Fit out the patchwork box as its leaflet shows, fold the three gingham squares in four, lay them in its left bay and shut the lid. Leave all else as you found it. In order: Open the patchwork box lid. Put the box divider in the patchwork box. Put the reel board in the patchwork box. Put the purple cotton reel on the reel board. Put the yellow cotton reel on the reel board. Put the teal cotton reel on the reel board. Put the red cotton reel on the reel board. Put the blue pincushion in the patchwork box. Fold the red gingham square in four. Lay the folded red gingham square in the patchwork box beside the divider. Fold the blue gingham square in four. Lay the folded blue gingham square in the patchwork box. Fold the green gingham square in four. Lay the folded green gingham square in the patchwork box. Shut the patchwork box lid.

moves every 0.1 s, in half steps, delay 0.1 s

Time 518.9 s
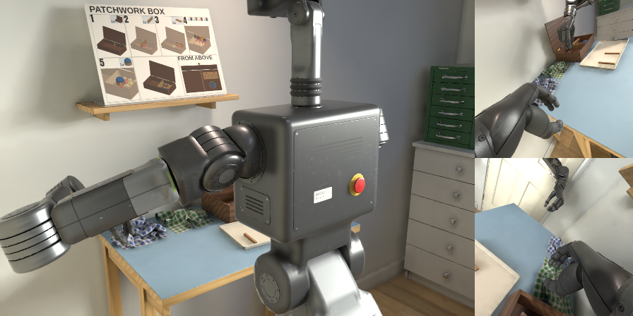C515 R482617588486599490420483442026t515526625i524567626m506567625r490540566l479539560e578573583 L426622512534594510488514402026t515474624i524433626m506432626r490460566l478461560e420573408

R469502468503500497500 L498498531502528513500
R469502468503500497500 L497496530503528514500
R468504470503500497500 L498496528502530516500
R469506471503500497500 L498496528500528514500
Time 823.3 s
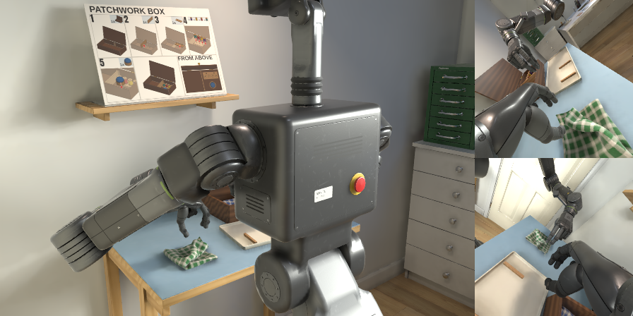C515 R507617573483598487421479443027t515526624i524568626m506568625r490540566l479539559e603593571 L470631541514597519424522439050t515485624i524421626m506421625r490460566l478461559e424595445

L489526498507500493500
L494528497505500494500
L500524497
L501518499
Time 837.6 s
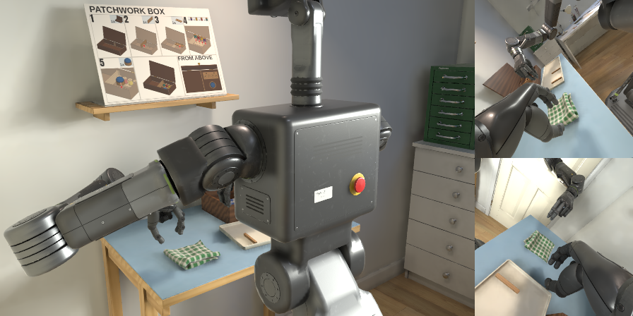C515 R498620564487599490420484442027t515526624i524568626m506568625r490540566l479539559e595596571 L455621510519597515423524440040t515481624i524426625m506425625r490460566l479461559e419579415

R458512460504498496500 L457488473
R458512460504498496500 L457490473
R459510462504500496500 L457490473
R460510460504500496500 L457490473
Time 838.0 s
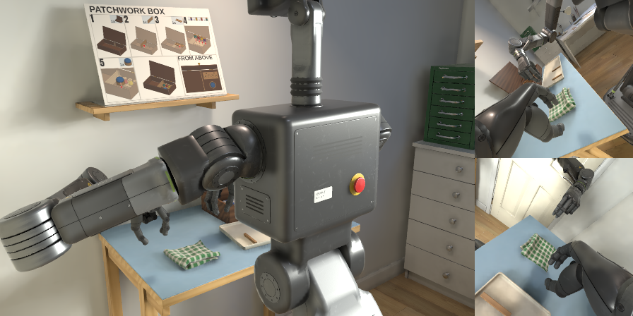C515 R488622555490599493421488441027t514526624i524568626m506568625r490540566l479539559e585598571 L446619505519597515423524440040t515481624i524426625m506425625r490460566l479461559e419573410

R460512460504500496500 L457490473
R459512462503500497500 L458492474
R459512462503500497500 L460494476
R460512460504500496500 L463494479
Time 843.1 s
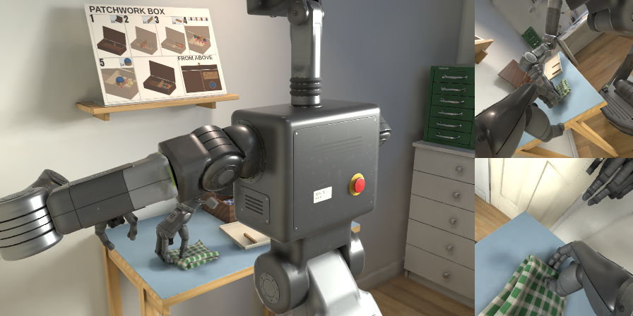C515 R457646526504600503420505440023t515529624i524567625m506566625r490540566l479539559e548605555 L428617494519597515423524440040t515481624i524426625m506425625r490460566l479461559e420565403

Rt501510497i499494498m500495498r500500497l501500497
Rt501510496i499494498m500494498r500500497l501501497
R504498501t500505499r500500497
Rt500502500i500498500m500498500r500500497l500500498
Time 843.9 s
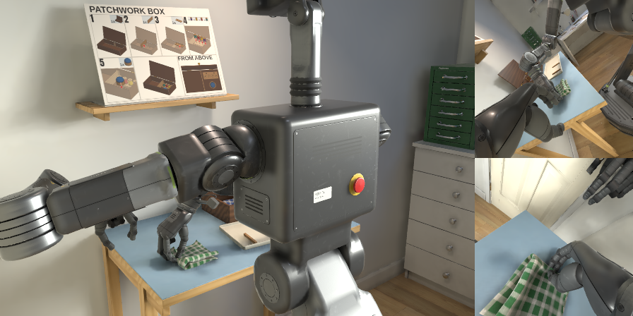C515 R457646526504600503420505440001t516543621i523558624m506558623r490540559l479540553e549605555 L428616494519597515423524440040t515481624i524426625m506425625r490460566l479461559e420565403

R504498501t500503499m500497499l500501499
R506500503t500507498i499495499m500495499r499501499l500501499
R507500504i499494498m500495498
R507500504t500508497r499501499l500501499
R507500504t500509497i499493498m500495498r500501499
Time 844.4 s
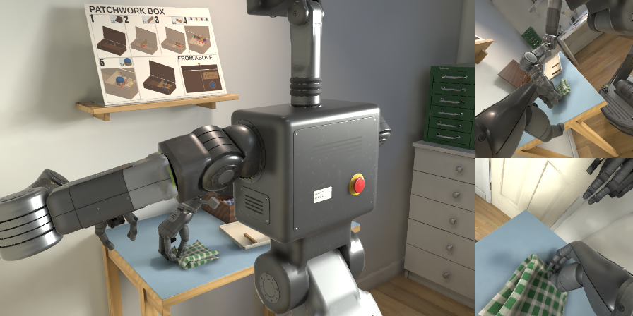C515 R458646527504600503420505440000t516542622i523558625m506557624r490541557l478541551e550605555 L428616494519597515423524440040t515481624i524426625m506425625r490460566l479461559e420565403

Rr500502499
hold
Rm500494498
Rt500510497
Ri499492497
Rt500510496m499494497
Rt500511496m499493497
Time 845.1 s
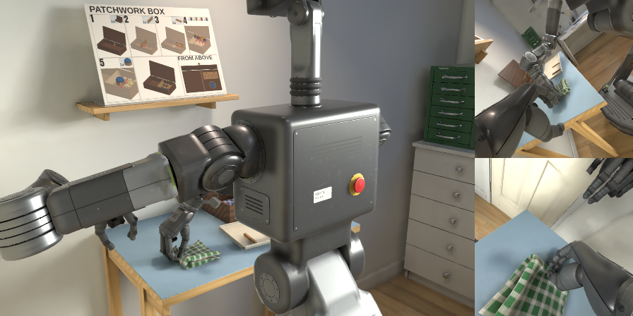C515 R459646527504600503420505440000t517542622i523557625m506557625r490543556l478542551e550605556 L428616494519597515423524440040t515481624i524426625m506425625r490460566l479461559e420565403

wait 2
R504498501
R504494501
R501488501
R501480501
R504474501
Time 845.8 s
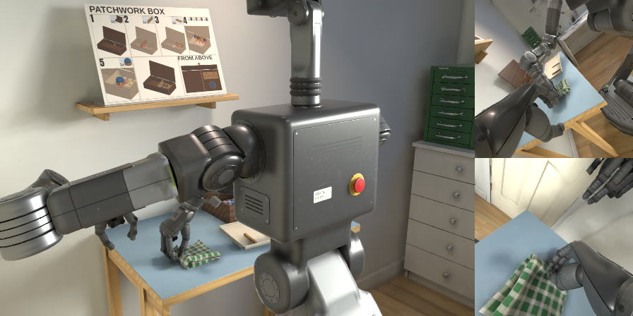C515 R459646527504600503420505440000t517542623i524557625m506556625r490543556l478542551e550605556 L428617494519597515423524440040t515481624i524426625m506425625r490460566l479461559e420565403

R506470503
R506466503
R507464504e496482516
R507464504
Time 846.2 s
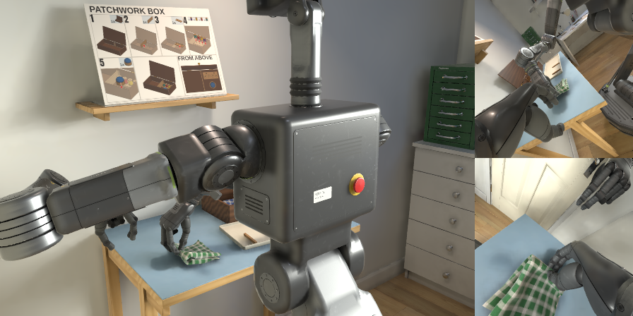C515 R459640528504600503420505440000t517542623i524557625m506556625r490543556l478542551e550603558 L428616494519597515423524440040t515481624i524426625m506425625r490460566l479461559e420565403

R509466505
R509466505497500503500
R509468508496500504500
R510466510495500506500
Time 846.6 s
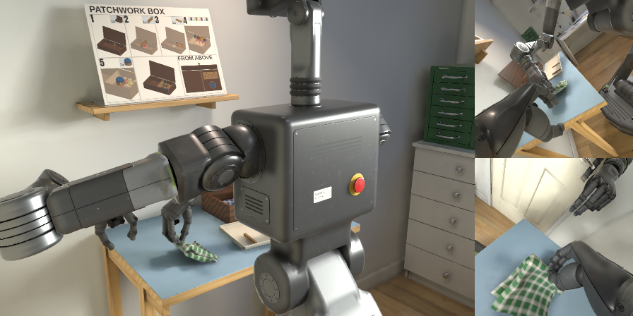C515 R461633528503600503420504440000t517542623i524557625m506556625r490543556l478542551e551600561 L428617494519597515423524440040t515481624i524426625m506425625r490460566l479461559e420565403

R513466509495500506500
R512466511495500506500
R513468512495500506500
R513468512496500507500
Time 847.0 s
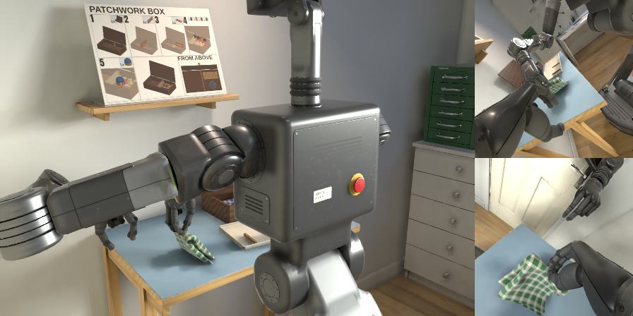C515 R463626531499600499420498440000t517542623i524557625m506556625r490543556l478542551e554599563 L428616494519597515423524440040t515481624i524426625m506425625r490460566l479461559e420565403

R513468515496500507500
R513470515495500506500
R515470517495500506500
R516470518495500506500
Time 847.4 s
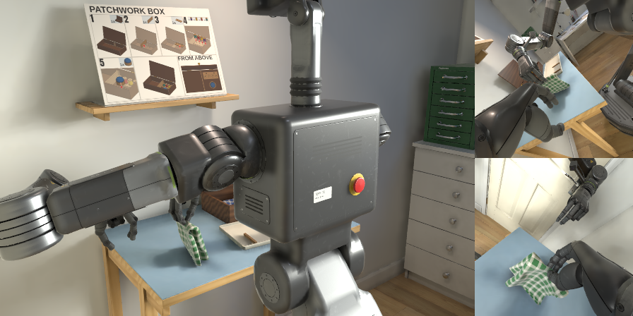C515 R464620533494600496420493440000t517542623i524557625m506556625r490543556l478542551e557598566 L428617494519597515423524440040t515481624i524426625m506425625r490460566l479461559e420565403

R518470519495500506500
R518472519496500507500
R516474518496500507500i499491498
R515478514496500504500
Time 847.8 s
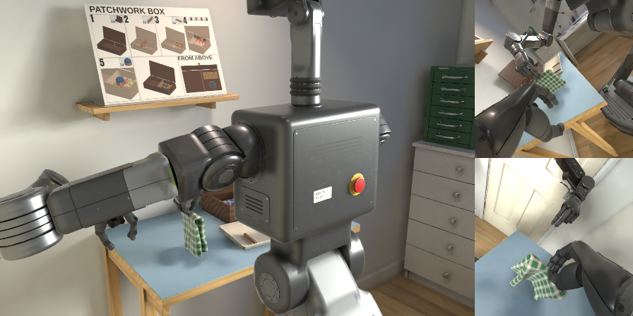C515 R468613537489599492421487441000t517542623i524557625m506556625r490543556l478542551e561598568 L428617494519597515423524440040t515481624i524426625m506425625r490460566l479461559e420565403

R512484511497500503500
R509488508t500512495i498491497m499493497
R506492505499500501500t500513495
hold
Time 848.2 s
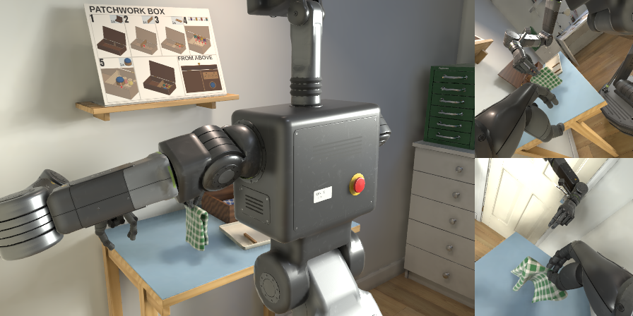C515 R470610539487599490421483441000t517542623i524556626m506556625r490543556l478542551e564597569 L428617494519597515423524440040t515481624i524426625m506425625r490460566l479461559e420565403

Rm500494497
hold
hold
hold
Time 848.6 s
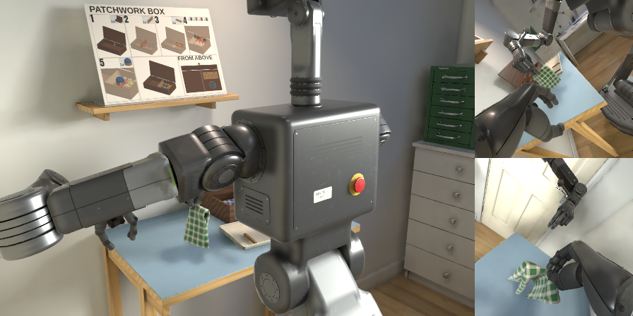C515 R470610540486599489421483441000t517542623i524555626m506553624r490543556l478542551e564597569 L428617494519597515423524440040t515481624i524426625m506425625r490460566l479461559e420565403

hold
hold
hold
hold
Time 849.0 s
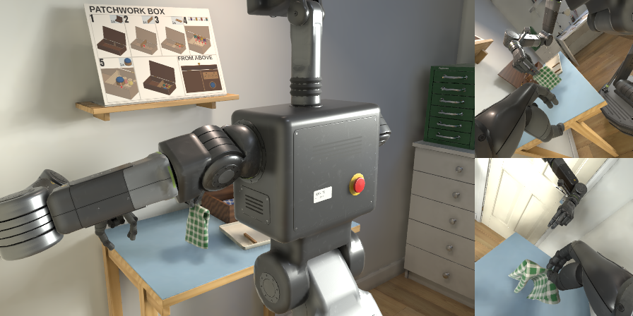C515 R470610540486599489421483441000t517542623i524555626m506553624r490543556l478542551e564597569 L428617494519597515423524440040t515481624i524426625m506425625r490460566l479461559e420565403

hold
hold
hold
hold
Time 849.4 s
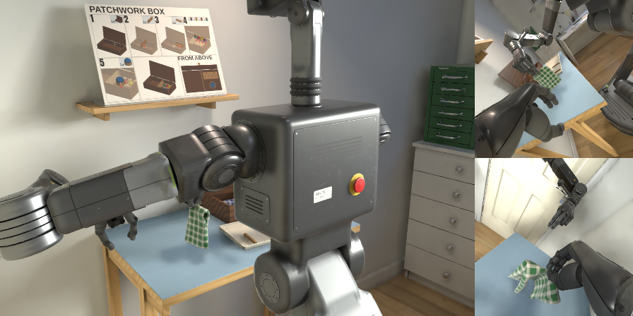C515 R470610540486599489421483441000t517542623i524555626m506553624r490543556l478542551e564597569 L428617494519597515423524440040t515481624i524426625m506425625r490460566l479461559e420565403

hold
hold
hold
hold
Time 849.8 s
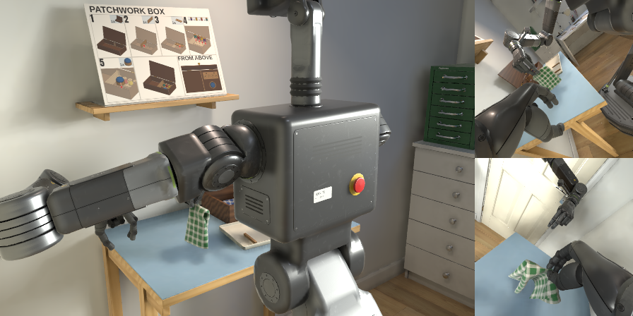C515 R470610540486599489421483441000t517542623i524555626m506553623r490543556l478542551e564597569 L428617494519597515423524440040t515481624i524426625m506425625r490460566l479461559e420565403

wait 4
R503496503
R503494506500500503500
R503492511
R505492515500498503500
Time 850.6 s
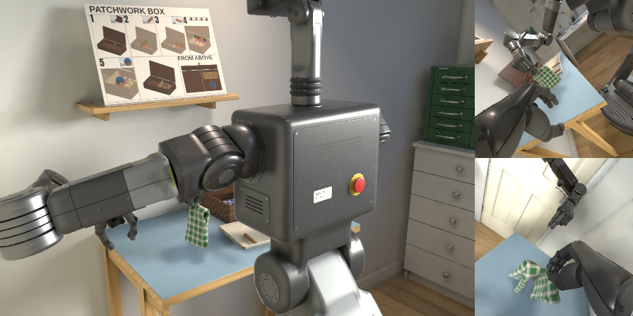C515 R470609540486598490421482441000t517542623i524555626m506553623r490543556l478542551e564597569 L428617494519597515423524440040t515481624i524426625m506425625r490460566l479461559e420565403

R504488523499498504500
R505486527497500506500
R505484532499500507500
R507484537499498507500
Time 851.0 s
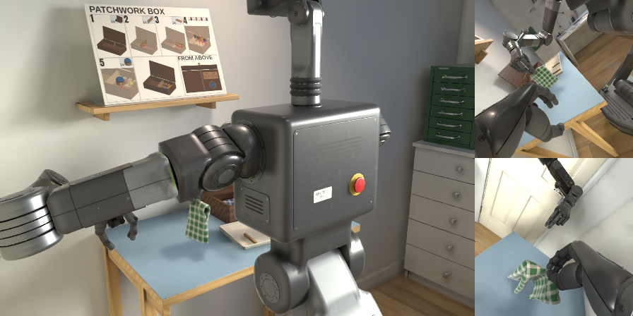C515 R470608544483598489422480440000t517542623i524555626m506553623r490543556l478542551e566596570 L428617494519597515423524440040t515481624i524426625m506425625r490460566l479461559e420565403

R507480545499498507500
R509480549497498509500
R509482549499498510500
R509486552499500510500
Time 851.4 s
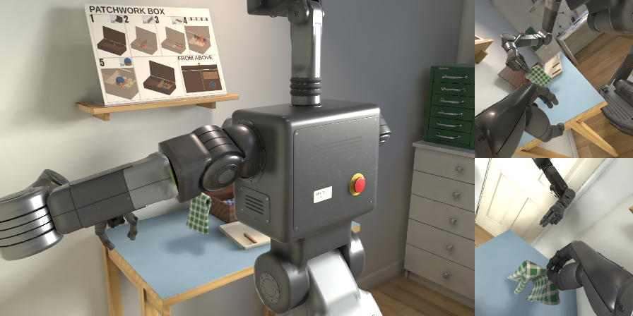C515 R471604554478597487424475440000t517542623i524555626m506553623r490543556l478542551e568595572 L428616494519597515423524440040t515481624i524426625m506425625r490460566l479461559e420565403

R509488555499500510500
R507490556499498507500
R505490556500498506500
R502492559500498506500
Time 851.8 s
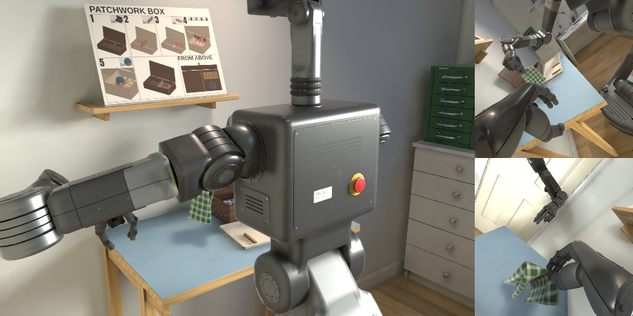C515 R472601565471595486427469440000t517543623i524555625m506553623r490543556l478542551e570593573 L428616494519597515423524440040t515481624i524426625m506425625r490460566l479461559e420565403

R501494561500500506500
R501494561500500506500
R502494559500500506500
R503494558502498504500
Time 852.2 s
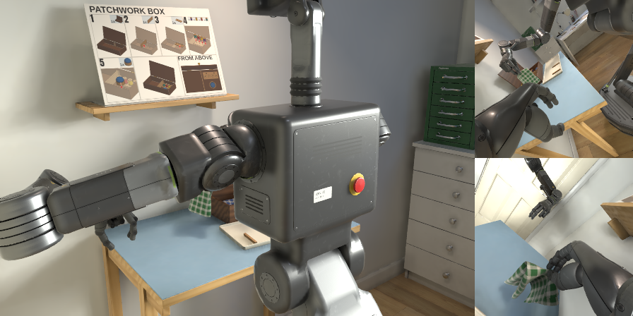C515 R471600578468594486428466439000t517543623i524555625m506553623r490543556l478542551e568590575 L428617494519597515423524440040t515481624i524426625m506425625r490460566l479461559e420565403

R507494556502498504500
R512494555500500506500
R516498550500500506500
R521498545502498504500
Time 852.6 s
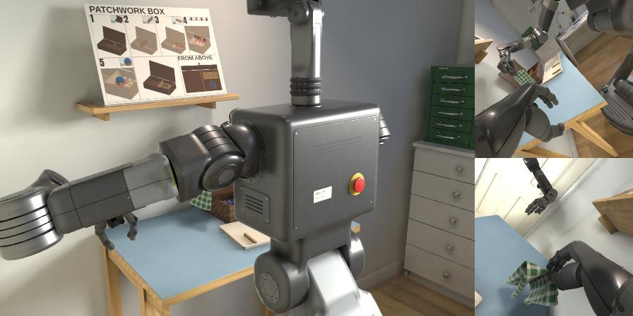C515 R472599590465592486430464438000t517543623i524555625m506553623r490543556l478542551e566586576 L428617494519597515423524440040t515481624i524426625m506425625r490460566l479461559e420565403

R528498540
R534496537504500498500
R536496534503502494500
R539498534504502493500
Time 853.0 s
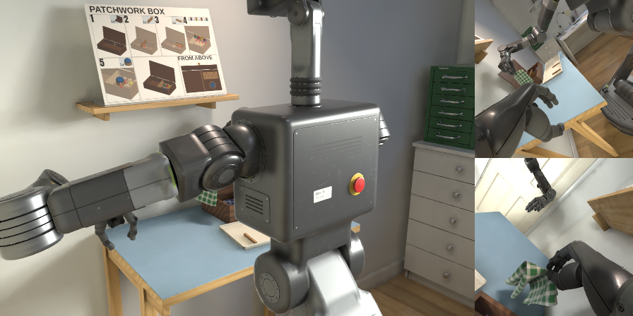C515 R477599599463592486431463437000t517543623i524555625m506553623r490543556l478542551e567584578 L428617494519597515423524440040t515481624i524426625m506425625r490460566l479461559e420564403

R542498537504502493500
R544498538504500493500
R545498537503500491500
R548498537503502491500
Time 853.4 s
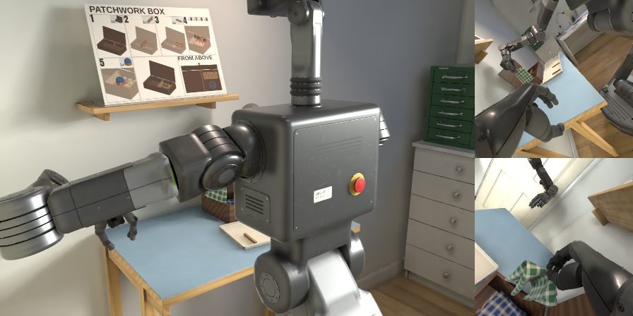C515 R485599607468594489429468437000t517543623i524555625m506553623r490543556l478542551e569580580 L428617494519597515423524440040t515481624i524426625m506425625r490460566l479461559e420564403

R548496534504502493500
R546498532505500491500
R546498532507500490500
R546498530505502489500
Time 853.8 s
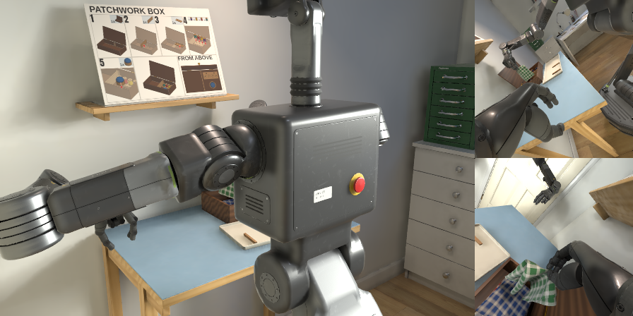C515 R495599615474596492427475437000t517543623i524555625m506553623r490543556l478542551e572577581 L428617494519597515423524440040t515481624i524426625m506425625r490460566l479461559e420565403

R546498530505502489500e516476509
R543498530505500489500
R539500526507500490500
R536502523507502490500
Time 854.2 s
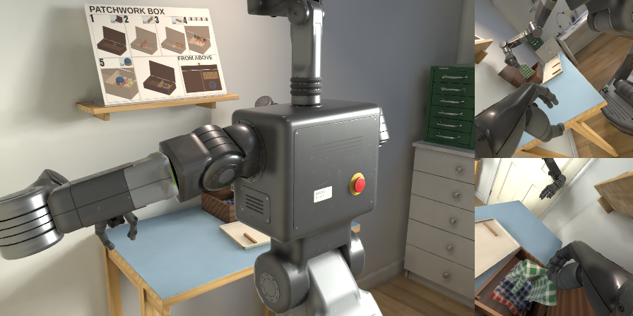C515 R503599621481598495424482437000t517543623i524555625m506553623r490543556l478542551e575572583 L428616494519597515423524440040t515481624i524426625m506425625r490460566l479461559e420564403

R530500520505502491500
R527498517504500493500
R522498512503500494500 L501498499
R517500511501500496500
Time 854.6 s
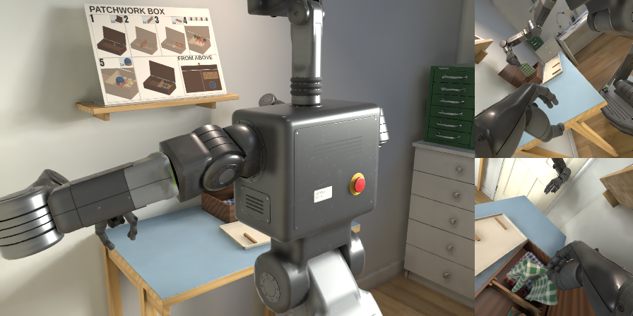C515 R511600626488599500423491437000t517543623i524555625m506553623r490543556l478542551e576569584 L428617494519597515423524440040t515481624i524426625m506425625r490460566l479461559e420564403

R513500507503500497500
R507498504
hold
hold
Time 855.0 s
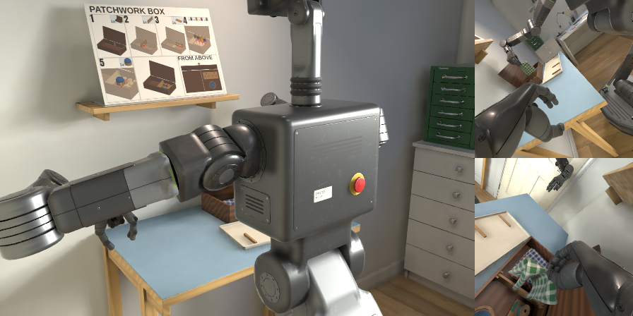C515 R514600628490600501423493437000t517543623i524555625m506553623r490543556l478542551e576568584 L428617494519597515423524440040t515481624i524426625m506425625r490460566l479461559e420564403

hold
hold
R503502497
R503506497
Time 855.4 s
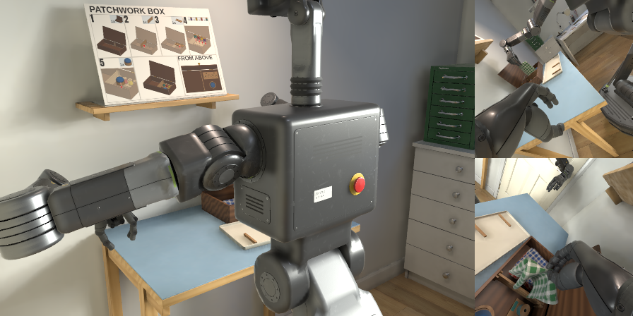C515 R514600628490600501423493437000t517543623i524555625m506553623r490543556l478542551e576568584 L428617494519597515423524440040t515481624i524426625m506425625r490460566l479461559e420564403

R503512500
R503518500499500501500
R501524499
R500526497499500501500
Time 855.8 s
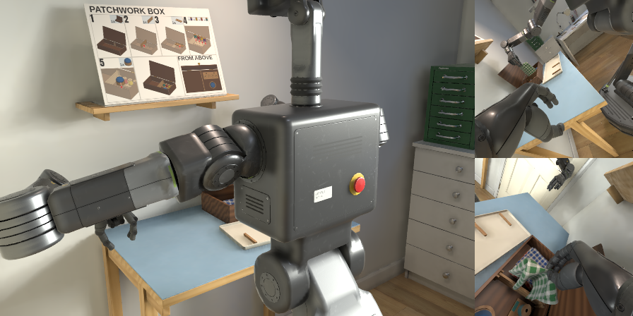C515 R514603628490600501423493437000t517543623i524555625m506553623r490543556l478542551e576569584 L428617494519597515423524440040t515481624i524426625m506425625r490460566l479461559e420564403

R497524494499500504500
R496524493497500506500
R491524492496500507500
R490520490496500507500
